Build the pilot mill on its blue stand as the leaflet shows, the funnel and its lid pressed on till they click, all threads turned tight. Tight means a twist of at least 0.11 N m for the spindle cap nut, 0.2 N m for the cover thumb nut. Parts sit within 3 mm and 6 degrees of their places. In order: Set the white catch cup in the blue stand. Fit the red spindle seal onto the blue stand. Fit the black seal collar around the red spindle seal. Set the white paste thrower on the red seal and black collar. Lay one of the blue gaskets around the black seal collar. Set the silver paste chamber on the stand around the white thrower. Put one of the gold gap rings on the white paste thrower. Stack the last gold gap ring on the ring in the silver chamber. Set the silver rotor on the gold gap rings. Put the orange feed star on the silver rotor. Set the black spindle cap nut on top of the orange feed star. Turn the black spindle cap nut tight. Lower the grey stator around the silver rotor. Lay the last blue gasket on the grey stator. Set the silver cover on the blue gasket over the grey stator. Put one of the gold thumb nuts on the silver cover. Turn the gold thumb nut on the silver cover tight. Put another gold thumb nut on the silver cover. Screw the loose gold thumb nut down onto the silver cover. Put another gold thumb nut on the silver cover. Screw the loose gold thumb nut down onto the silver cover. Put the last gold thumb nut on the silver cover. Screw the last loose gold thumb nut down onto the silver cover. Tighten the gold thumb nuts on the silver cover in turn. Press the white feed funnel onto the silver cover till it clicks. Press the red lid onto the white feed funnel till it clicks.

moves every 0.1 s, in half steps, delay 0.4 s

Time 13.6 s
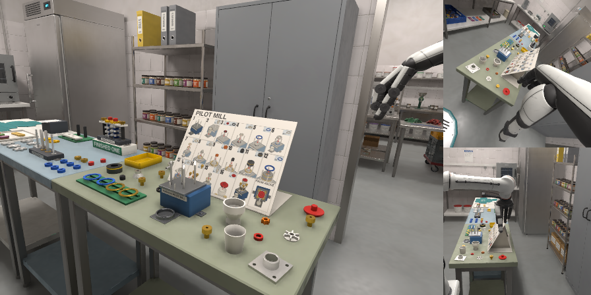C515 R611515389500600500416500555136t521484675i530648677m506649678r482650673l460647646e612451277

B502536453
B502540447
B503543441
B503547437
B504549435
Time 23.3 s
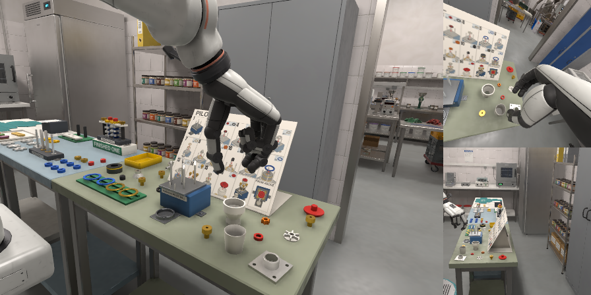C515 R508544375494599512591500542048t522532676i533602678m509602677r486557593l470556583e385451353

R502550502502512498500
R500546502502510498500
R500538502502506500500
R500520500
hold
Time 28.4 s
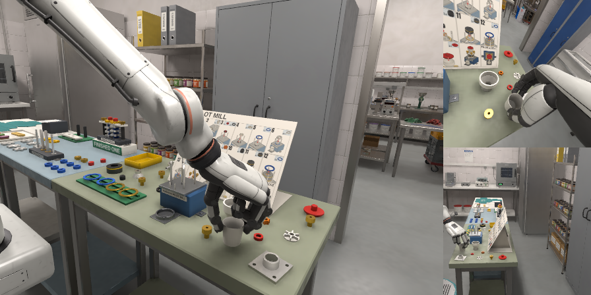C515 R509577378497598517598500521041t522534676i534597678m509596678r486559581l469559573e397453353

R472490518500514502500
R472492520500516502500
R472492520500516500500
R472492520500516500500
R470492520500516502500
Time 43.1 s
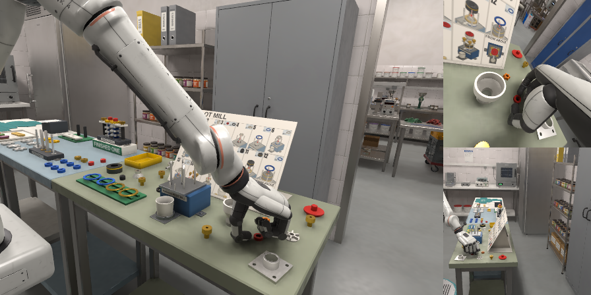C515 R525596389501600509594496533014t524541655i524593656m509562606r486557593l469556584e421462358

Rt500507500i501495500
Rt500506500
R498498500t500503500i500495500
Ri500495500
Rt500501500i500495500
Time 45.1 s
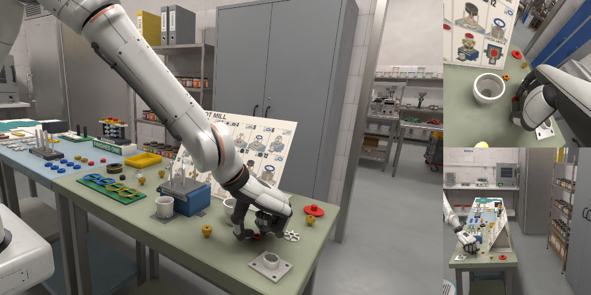C515 R525594389501600509594496533005t524547655i525585657m509562592r486558582l470559574e420462358

R494446504500510500500
R488442506500512500500
R484444510500512500500
R482448512500510500500
R478448514500510500500
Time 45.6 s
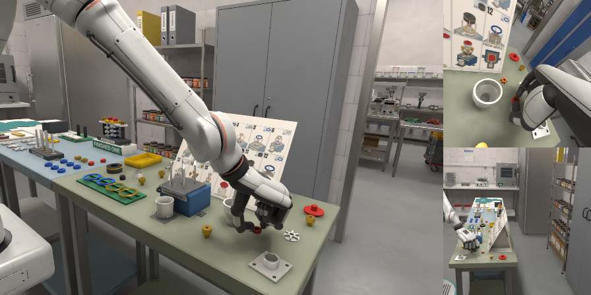C515 R525588389501600509595496530006t524547655i525585657m509564590r486560580l469560572e417460358

R472450518498512502500
R468450522498514502500
R466450525500514502500
R456452531500514500500
R445450539500516500500
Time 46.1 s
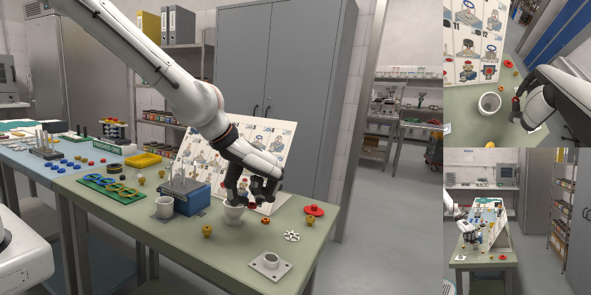C515 R520573392503600509598495519006t524547655i525585657m509564590r486560580l469560572e404455358

R435450545500518502500
R429454551500520502500
R421460557498522502500
R417466559498520504500
R415474561500520504500
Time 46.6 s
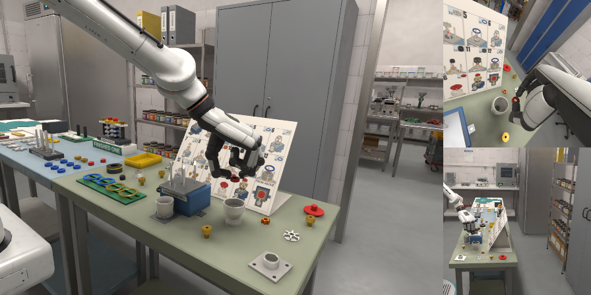C515 R508560401505600508600495505006t524547655i525585657m509564590r486560580l469560572e388452356

R413484561500520504500
R421498557500518504500
R435514547500514504500
R449528535500510506500
R470534520
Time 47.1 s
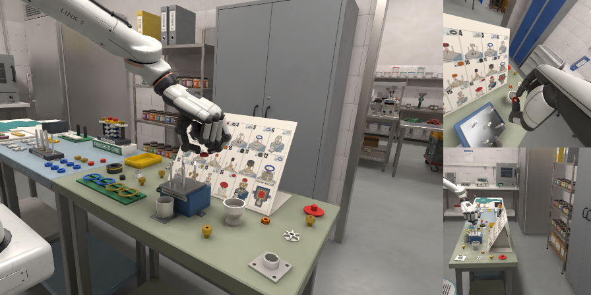C515 R487550416507600507599494484006t524547655i525585657m509564590r486560580l469560572e375451351

R486530508
hold
hold
R500500498
hold
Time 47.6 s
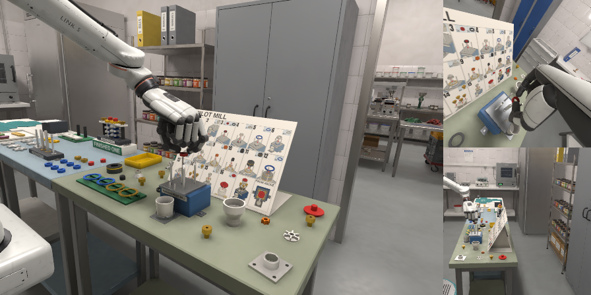C515 R474555425506600506596495474006t524547655i525585657m509564590r486560580l469560572e377451352

hold
hold
hold
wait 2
R500500498
hold
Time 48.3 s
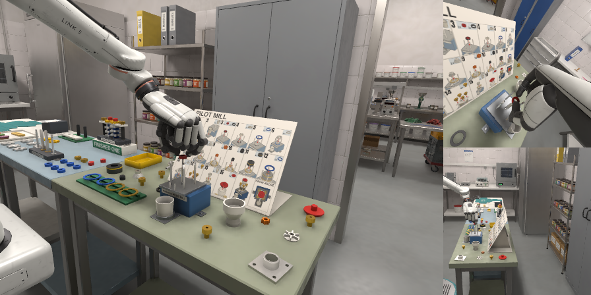C515 R473556425505600506597496475006t524547655i525585657m509564590r486560580l469560572e377451352

hold
R502504498
R502508496500500498500
R500514496
R498518498
R500520500
R500518498
R500516498t502505498m500500499r500501499
R500514498
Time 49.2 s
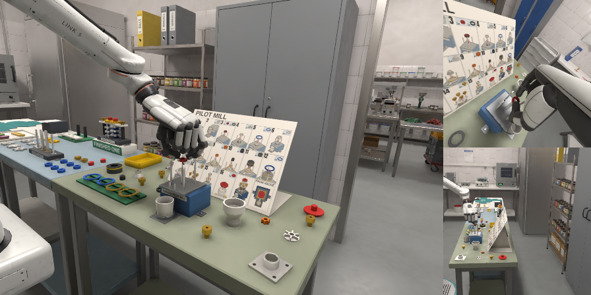C515 R473559425506600506597496475006t524547655i525585657m509564590r486560580l469560572e378451353

hold
hold
hold
Rt501509496i502491496m500500502r500500502l501499502
R500500500t502516493i503485493m500499503
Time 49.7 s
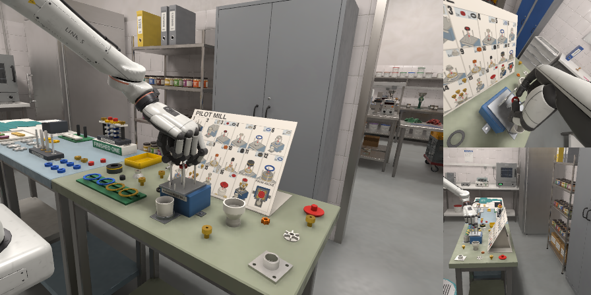C515 R474563425506600506597496475006t525547655i525585657m509564589r486561579l469560572e379451355

R500508500t502520491i503482491m500500502
R500516500i503482490m500500499r499500499l500500499
R500528500i503481490
R500538500r500501498
R498546500t502520491r500501499
R500556500
R500556500
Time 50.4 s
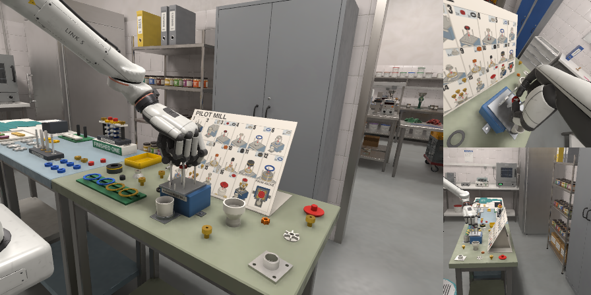C515 R474564425506600506597495474006t525547655i525585656m509564590r486560581l469559573e380451355

R498550498
R498536498
hold
hold
hold
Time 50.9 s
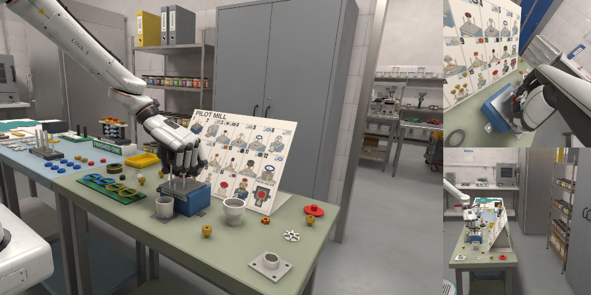C515 R474572425506600506597495475006t523546654i525585656m509564589r486561580l469559572e383451359

R498522498
R498528498
R498532498
R498532498
R498528498
hold
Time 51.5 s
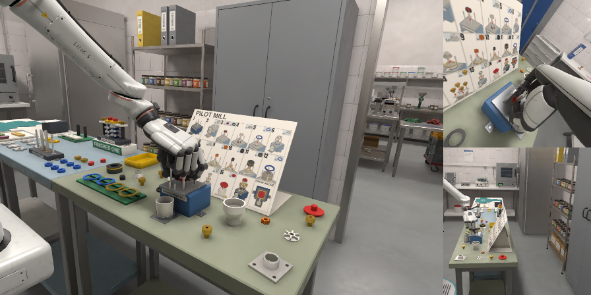C515 R474574425506600506597495475006t523546654i525585656m509564589r486561580l469559572e384452360

hold
R498510498t503516494i503485494
R498500498t501505498i501495498
R498498498t500499500i500501500
R498496498t500498500
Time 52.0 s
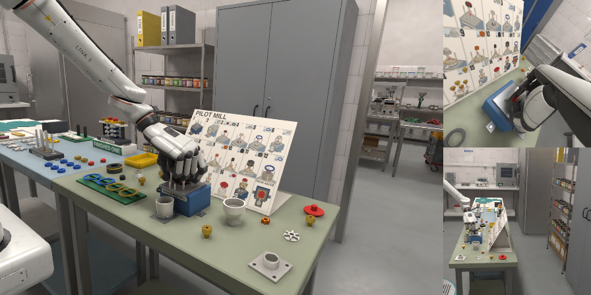C515 R474577425507600506597495474006t523546654i525585656m509564589r486561580l469559572e385452362

R498494498t500497500i500502500
Rt500497500i500503500
Rt500497500
Rt501505500i500497500m500498516r500496514l501496512
Rt501505499i500497499m500498515
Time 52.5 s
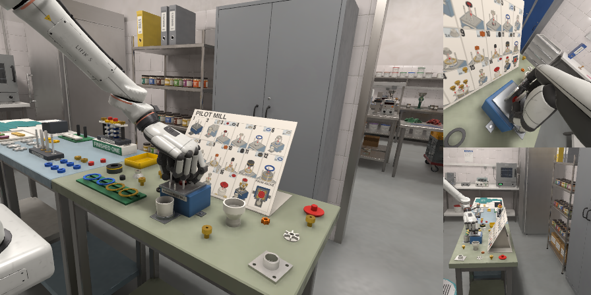C515 R474576425506600506597496475007t524546654i525586656m509564590r486561580l469559572e385452361

Rt501510497i501492497m500500508r500498508l501499506
Rt501514494i502487493m500501497r500501497l501501497
R500502498t502519492i503483491m500500495r500500496
R500508498m500500495r500500496l501501496
R502514498t502519492i502487494m500500496r500501496l501501497
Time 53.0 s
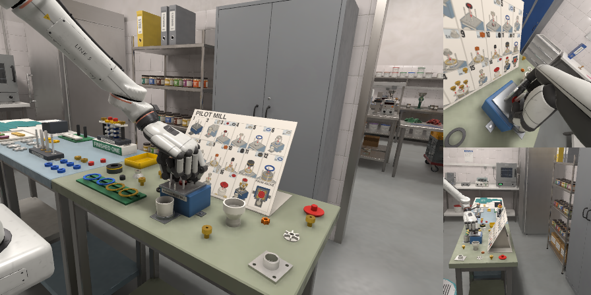C515 R473576425506600506597495475005t524547654i525586656m509561602r486557591l469555582e384452361

R502520498t502514494i502490496m500500496r500501496l501501497
R502524498t502512495i501492497m500500496r500501496l500501497
Rt502510496i501494499m500500496r500501496l500501497
R500522498t502510497i501495500m500500496r500501496l500501497
Rt502512496i501494499m500501496r499501497
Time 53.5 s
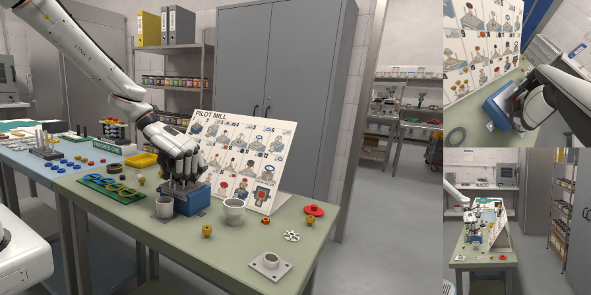C515 R473576425506600506597496475001t524549654i526582654m509562597r486558586l470557578e385452361

Rr499502498l500501498
R500520498t502513495i501493499m500501498
R500510498r500502499
R500502498t502510496i501494499
R500500498t500503498i500498499r500499500
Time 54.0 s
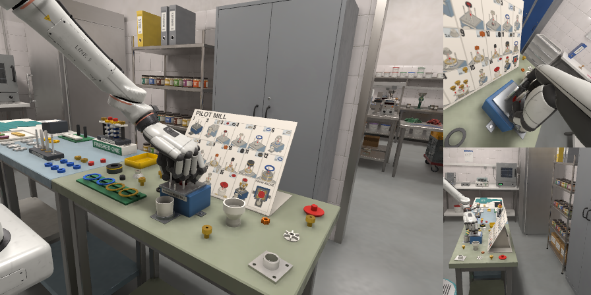C515 R474577425506600506597495474002t524548654i526581652m509563591r486559581l469559573e385452362

Rt500499499i500500499m500500501
Rt500498499i500502499
Rt500498500i500502500
Rt500497500i500503500
Rt500497500
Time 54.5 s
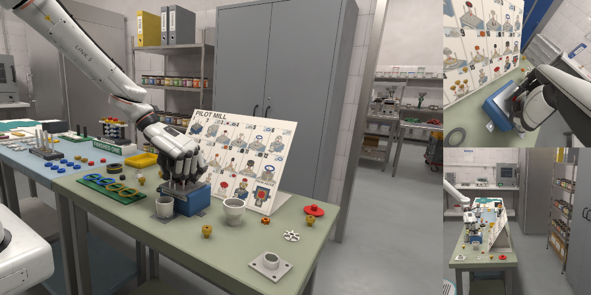C515 R474577425506600506597496475003t524548654i527581653m509564589r486561579l469559572e385452361

hold
hold
Rm500500499
hold
Rl500500501
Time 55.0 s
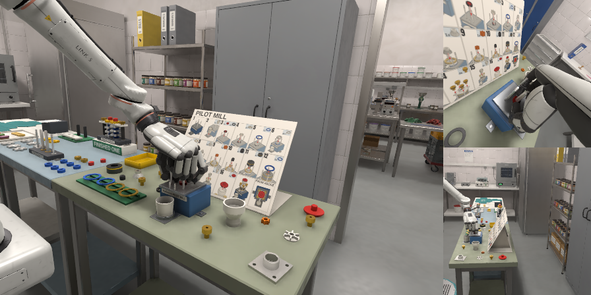C515 R474577425506600505597495475009t524544653i526585652m509564590r486560580l469559572e385452361

hold
Rm500499500
hold
R500496498m500500501
R500480498
R498462498
R498444498
R500434498t500498500i499502500r501500501
R500432498t500492501i498510502m500497506r501499502l500499502
R496436502t500491501i498513503m500499509r500498509l501496505
R486450516500496502500m500500509r499498507l501497508
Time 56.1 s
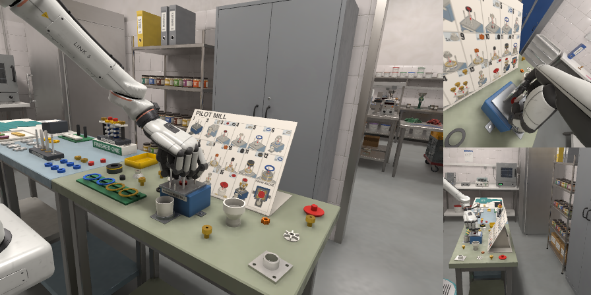C515 R474573425506600506597496474009t524543653i526585652m509563590r486560580l468559573e383451359

R473464534500492502500i499505502m500501508l501500505
R457478557500488500500m500500506r500500503l501500503
R443492575500486500500r500500503l501500502
R439514577500484502500r500500503l500500502
R441536573500484502500m500500501r500500503l500500503
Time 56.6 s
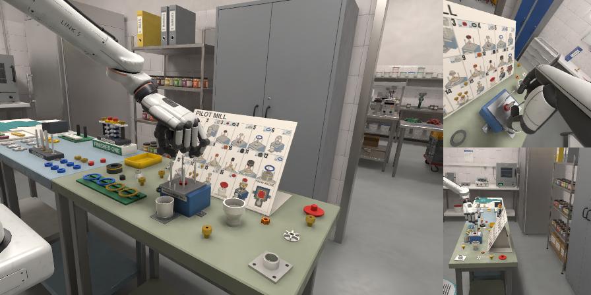C515 R472556426506600506597496476023t524535654i524597655m509562599r486557587l469556578e377451352

R451560561502484502500r500500503
R461580547502484502500
R476592532502484502500l501499501
R486592518502486502500
R492572506502490502500
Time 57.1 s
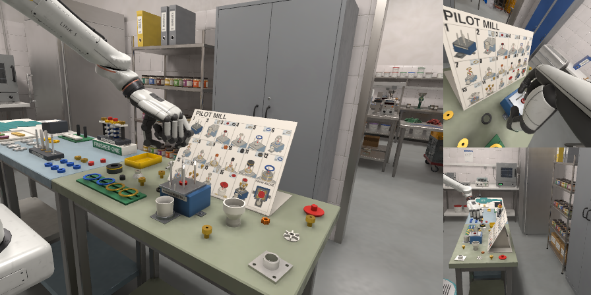C515 R458557445505600506599495488025t524534654i524599656m509562605r486557592l469556583e380451356

R496550500
R500524496
hold
R500500498502500500500
hold
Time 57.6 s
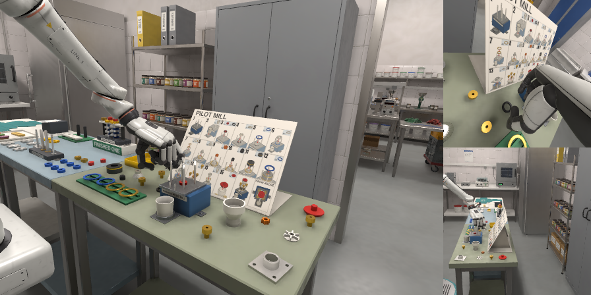C515 R451579453504600506600496501025t524534654i524599656m509562605r486557594l470555585e385453369

hold
R500498498
hold
hold
hold
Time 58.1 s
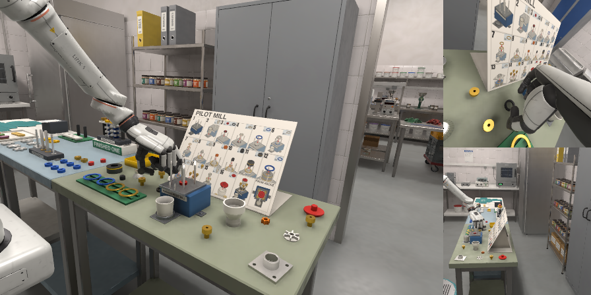C515 R451582453504600507600496502025t524534654i524599656m509562605r486557594l470555585e385453371

R502512498
R502526498
R500538498
R500540498
R500542496
R500536498
R500526498
R500516498
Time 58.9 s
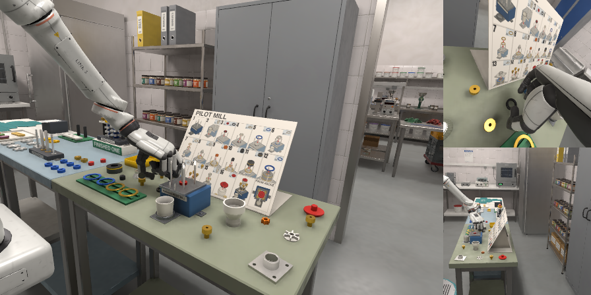C515 R451587453503600507600497501025t524534654i524599656m509562605r486557594l470555585e387454374

hold
hold
R500502498
R500504498t499499501
hold
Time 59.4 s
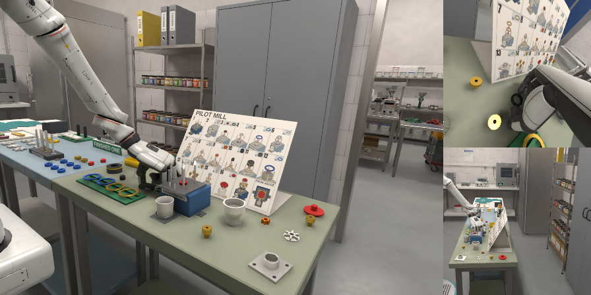C515 R451596453503600507600496501025t524534654i524599656m509562605r486557594l470555585e390456380

hold
R500496498
R500492498t500503501i500497500
R500492498t501506500i501495500
Rt501506500
Ri501495500
Ri500495500
Rt500502500i500495500
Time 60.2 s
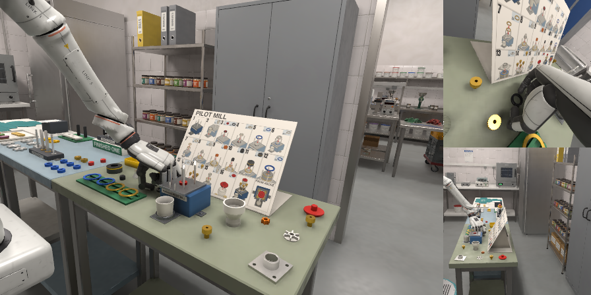C515 R451596453503600507600497501024t523534655i524598656m509562605r486557594l470555585e389456380

Rt500498499i500499499
Rt500501498i500498498m500500497r500500498l500501498
Rt500503498i501497498m500499495r500500496l501500496
Rt500503499r500500496l501501496
Rt501505499i501495499m500500495r500500496l501501496
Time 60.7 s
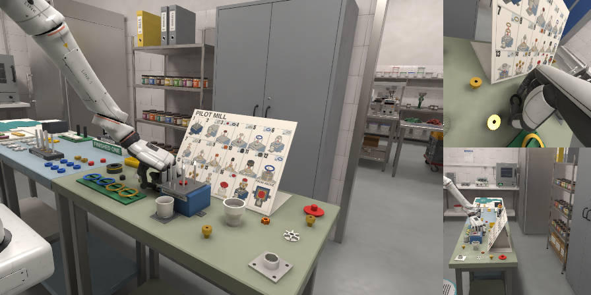C515 R451595453504600507600496501016t524540655i524592657m509562605r486557594l470555585e389456379

Rm500500495r500500496l501501496
Rm500500496r500501496
R500496498t500505499m500500496r500501496l500501497
R500488498m500500496r499501496l500500497
R500476498m500500496r499501496l500501497
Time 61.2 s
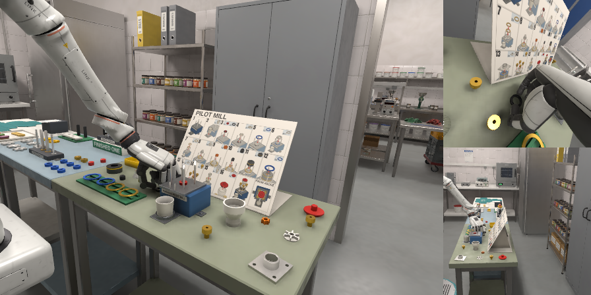C515 R451595453504600507600496501016t524539654i525591656m509561600r486557589l470556580e389456379

R502458498500502500500m500501496r499501497l500501497
R502440496500506500500
R506418490500510500500m500502498r500502498l500501498
R510406484500514500500
R518404476500514502500
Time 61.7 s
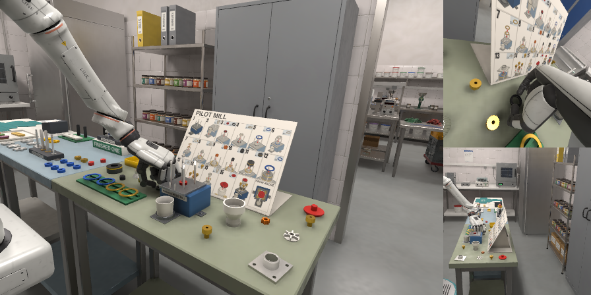C515 R451593453504600507600496502015t524539655i525591657m509561592r486558582l470558575e388455378

R527406464498514502500r499502499
R537416451498514500500
R547428441498514500500
R555446433500514500500
R559464427500514500500
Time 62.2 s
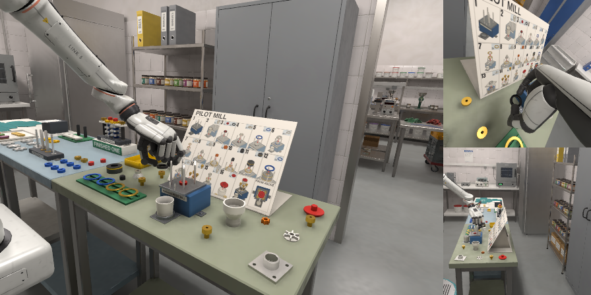C515 R454571450504600508600496492017t524539655i525591657m509564589r486560580l469559572e383452364

R555486429498512500500
R547504439498510498500
R531518460498508498500
R516522478
R506516490
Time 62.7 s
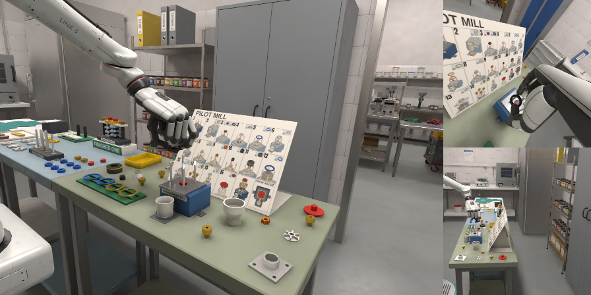C515 R466554434504600508598497479017t524539655i525591657m509564589r485561579l469559572e378451352

R502506496
hold
hold
hold
hold
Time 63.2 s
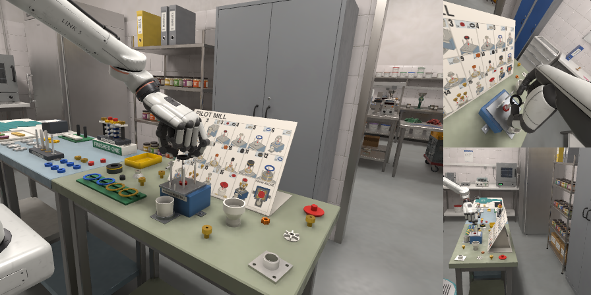C515 R474557425505600507597497474017t524539655i525591657m509564589r485561579l469559572e377451352

hold
R500504498
R498510498
R498520498
R500528500
R500534500
R500536498
